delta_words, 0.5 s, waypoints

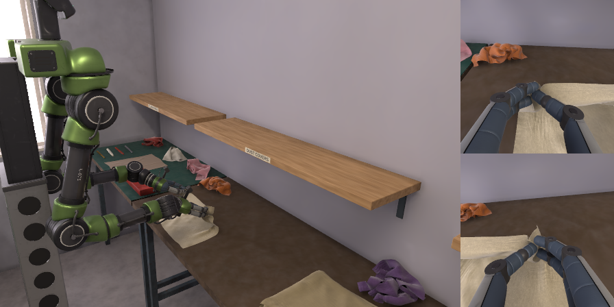R -112 721 1343, 72 48 51, 57 0 -82, 0, tips 0 -8 146, 12 3 147, -12 5 147. L -224 722 1537, 79 47 39, 44 0 -90, 0, tips 0 0 144, 12 -6 147, -12 -14 143. Base. Camera 1607, 0 33 94, 100 0 0

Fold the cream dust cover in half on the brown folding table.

R left 44 down 34 near 27 tipaway 6 ccw 1 tipright 9t500526485i500478488m500480489 L left 44 down 34 near 25 tipaway 5 cw 1 tipright 9t500480488i500523488m500505498 B500500500
